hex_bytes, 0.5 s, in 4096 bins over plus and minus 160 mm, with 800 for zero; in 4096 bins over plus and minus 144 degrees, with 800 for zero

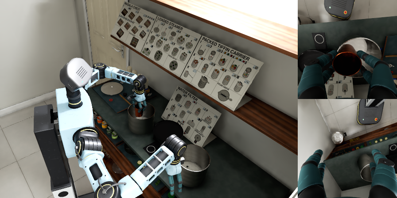R 135 928 605, 0 100 0, -34 0 94, 112, tips 19 -66 131, 19 66 131, -19 66 131, -19 -66 131. L -21 1069 1251, -1 100 0, -57 -1 82, 43, tips 19 29 131, 19 -30 131, -19 -32 131, -19 31 131. Base. Camera 1317, 3 62 78, 100 -5 0

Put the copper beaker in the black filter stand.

8007F780380080080000080080080080080080080080080080080080085C1F997C7FF7FB828BE4800800800800800800800800800800800800800800800
